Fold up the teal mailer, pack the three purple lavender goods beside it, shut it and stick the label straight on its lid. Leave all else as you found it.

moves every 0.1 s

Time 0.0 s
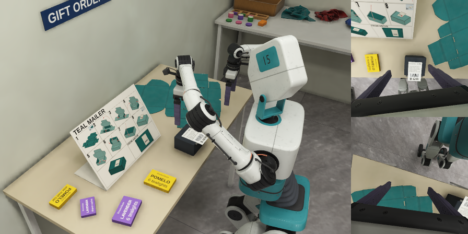C538 R573752614500600500464500407128e641701640 L510735554500600500536500593128e523680482

hold
R500498500 L500498500
R500493500e500493500 L500493500e500493500
R500486500e500485500 L500486500e500485500
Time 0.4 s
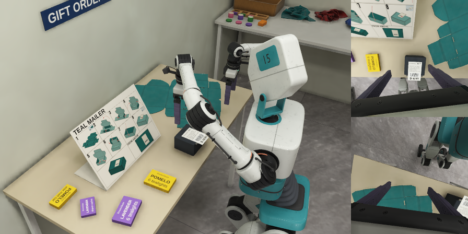C538 R573749614500600500464500407128e641700640 L510733555500600500536500593128e523679482

R500479500e500480500 L500479500e500480500
R500475500e500477499 L500475500e501479501
R500476500e500477499 L500475500e501479501
R500479500e500479500 L500479500e500479500
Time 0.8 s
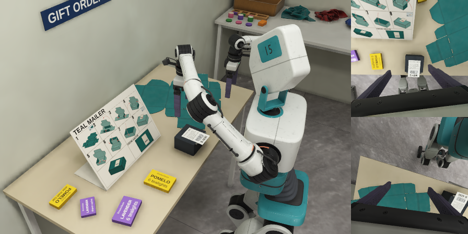C538 R573739614500600500464500407128e641690640 L510722554500600500536500593128e523670482

R500479500e500479500 L500479500e500479500
R500479500e500479500 L500480500e500479500
R500480500e500480500 L500480500e500479500
R500480500e500480500 L500480500e500479500
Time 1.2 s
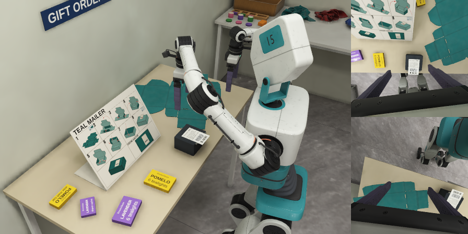C538 R573730614500600500464500407128e641681640 L510713554500600500536500593128e523661482

R500480500e500480500 L500480500e500480500
R500480500e500480500 L500481500e500481500
R500481500e500481500 L500481500e500481500
R500483500e500482501 L500482500e499481500
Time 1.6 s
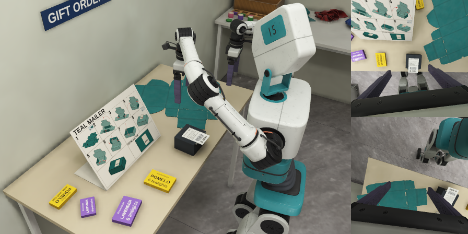C538 R573721614500600500464500407128e641672640 L510705554500600500536500593128e524652482

R500487500e500484502 L500487500e498481499
R500494500 L500494500
hold
hold
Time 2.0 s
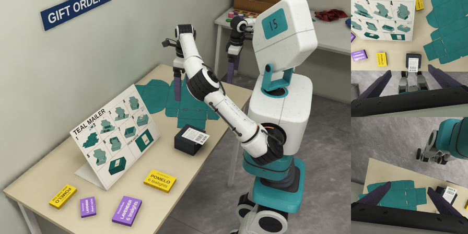C538 R573719614500600500464500407128e641668640 L510703554500600500536500593128e523648481

hold
hold
hold
B500500503
B500500508
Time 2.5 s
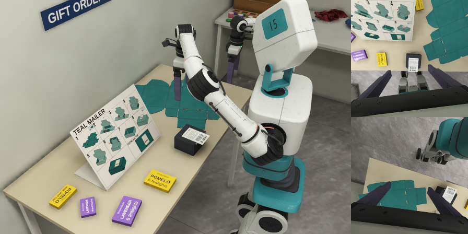C538 R573719614500600500464500407128e641668640 L510702554500600500536500593128e523648481

B500500515
B500500522
B500500530
B500500536
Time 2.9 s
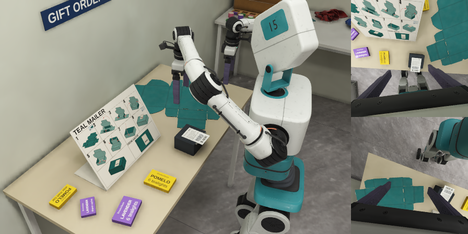C538 R566719611500600500470500405128e633668642 L507702548500600500529500596128e525648476

R499499499 B500500542
L500500499 B500500548
B500500554
B500500559
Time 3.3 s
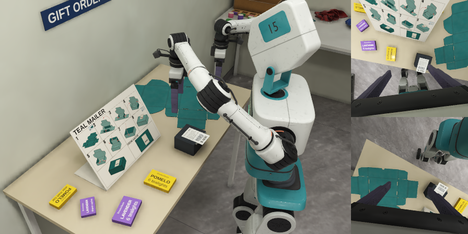C538 R554719605500600500482500402128e613667643 L503702534500600500518500598128e531648463

B500500563
B500500568
B500500572
L500500499 B500500575
